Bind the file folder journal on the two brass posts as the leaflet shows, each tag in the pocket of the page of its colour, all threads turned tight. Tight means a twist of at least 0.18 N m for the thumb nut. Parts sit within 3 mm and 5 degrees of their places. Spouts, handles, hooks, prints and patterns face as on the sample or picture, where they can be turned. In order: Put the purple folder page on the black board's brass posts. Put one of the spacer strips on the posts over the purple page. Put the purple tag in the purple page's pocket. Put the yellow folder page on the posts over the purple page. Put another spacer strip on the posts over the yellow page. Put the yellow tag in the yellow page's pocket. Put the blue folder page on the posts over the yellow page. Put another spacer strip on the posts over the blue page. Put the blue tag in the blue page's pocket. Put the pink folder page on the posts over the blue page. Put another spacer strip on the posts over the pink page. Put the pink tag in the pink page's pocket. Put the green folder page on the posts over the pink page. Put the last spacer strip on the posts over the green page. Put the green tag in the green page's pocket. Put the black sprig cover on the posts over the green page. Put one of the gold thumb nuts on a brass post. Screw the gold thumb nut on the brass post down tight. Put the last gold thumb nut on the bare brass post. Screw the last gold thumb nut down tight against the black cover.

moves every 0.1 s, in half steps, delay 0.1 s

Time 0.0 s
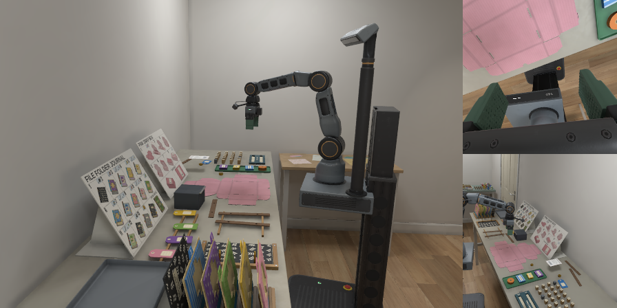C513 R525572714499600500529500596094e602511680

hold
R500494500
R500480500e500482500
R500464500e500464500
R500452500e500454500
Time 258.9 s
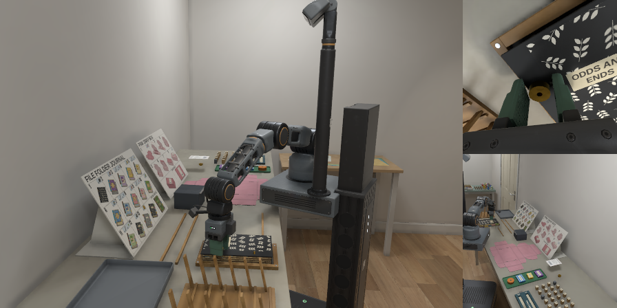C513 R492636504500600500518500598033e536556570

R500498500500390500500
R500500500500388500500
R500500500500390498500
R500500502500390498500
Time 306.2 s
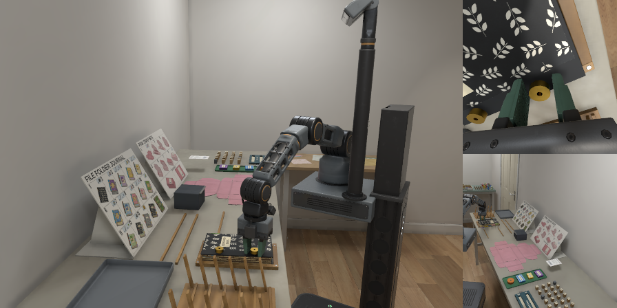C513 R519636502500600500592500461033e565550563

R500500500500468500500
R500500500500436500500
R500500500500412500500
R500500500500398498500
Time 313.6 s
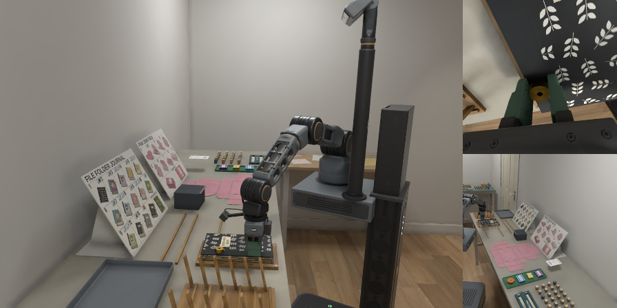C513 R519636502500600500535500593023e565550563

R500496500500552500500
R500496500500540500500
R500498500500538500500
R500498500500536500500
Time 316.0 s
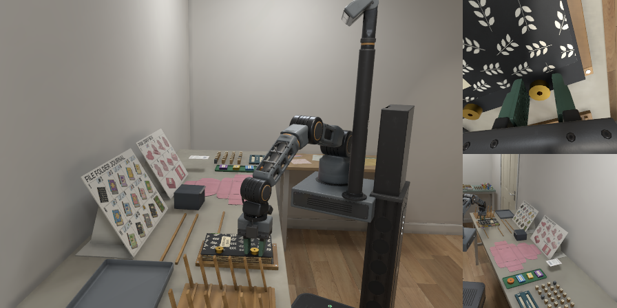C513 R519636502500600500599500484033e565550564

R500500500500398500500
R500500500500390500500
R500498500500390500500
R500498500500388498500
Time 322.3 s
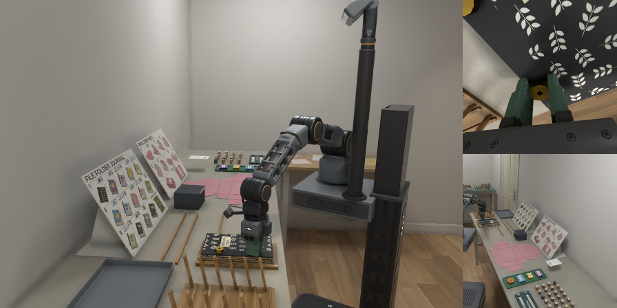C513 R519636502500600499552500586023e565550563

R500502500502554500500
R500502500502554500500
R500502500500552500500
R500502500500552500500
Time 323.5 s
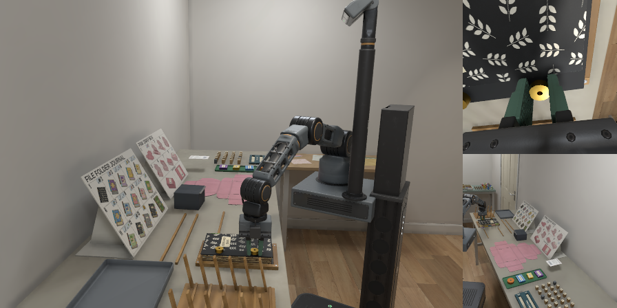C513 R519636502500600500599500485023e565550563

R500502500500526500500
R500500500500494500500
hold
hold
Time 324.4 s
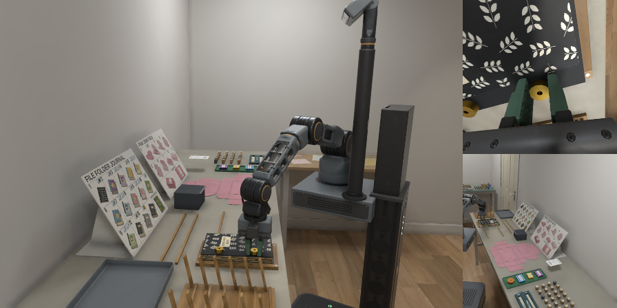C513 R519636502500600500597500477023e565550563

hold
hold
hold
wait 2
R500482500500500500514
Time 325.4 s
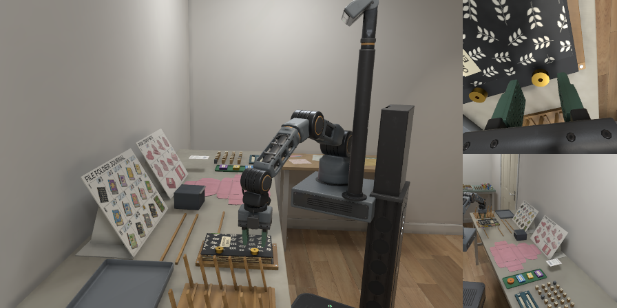C513 R519624504500600500597500478050e567542566

R503414530
R504434524
R502456516
R500478510
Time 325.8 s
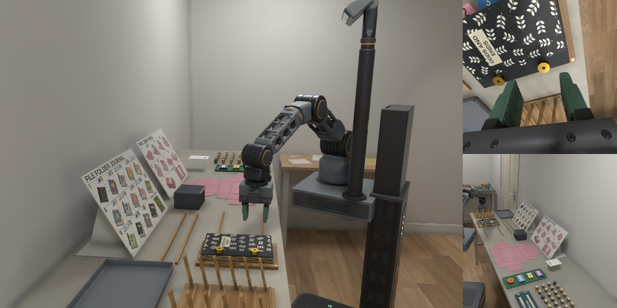C513 R519609509500600500597500478050e569531572

R499492504
hold
hold
hold
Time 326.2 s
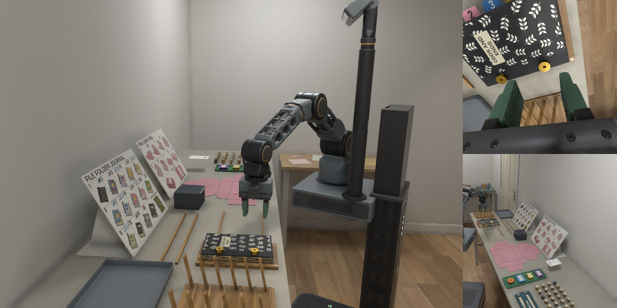C513 R519608509500600500597500478050e569530572

hold
hold
hold
hold
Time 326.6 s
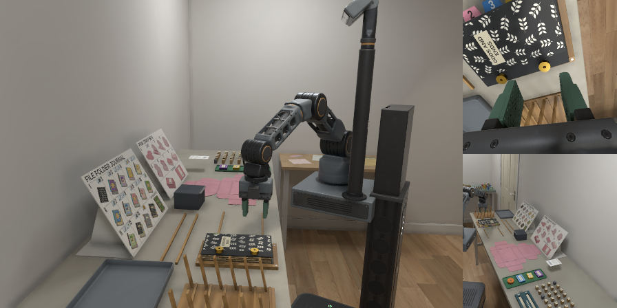C513 R519608509500600500597500478050e569530572

hold
hold
hold
hold
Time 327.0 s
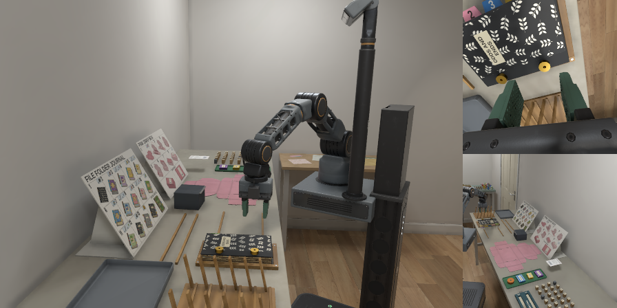C513 R519608509500600500597500478050e569530572

done
